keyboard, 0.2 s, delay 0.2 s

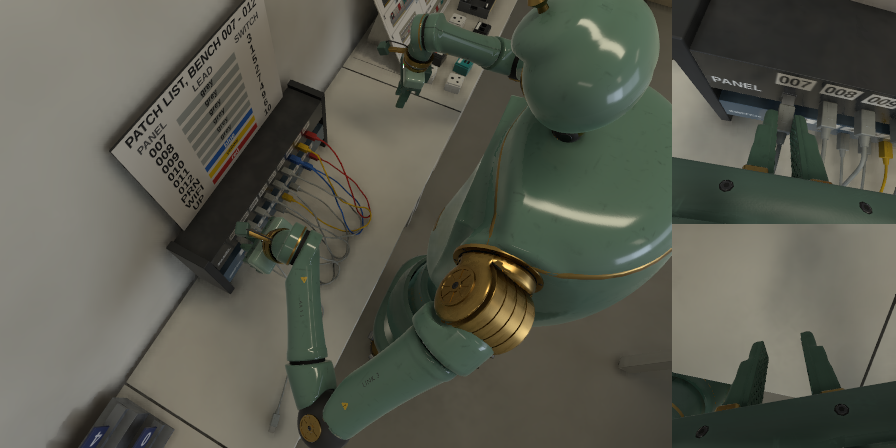R 158 842 748, -17 98 1, 5 0 100, 33. L -207 824 324, -62 71 32, 47 1 88, 14. Base. Camera 998, -2 91 41, 100 2 0

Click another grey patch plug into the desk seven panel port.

L> a4 w2 x14
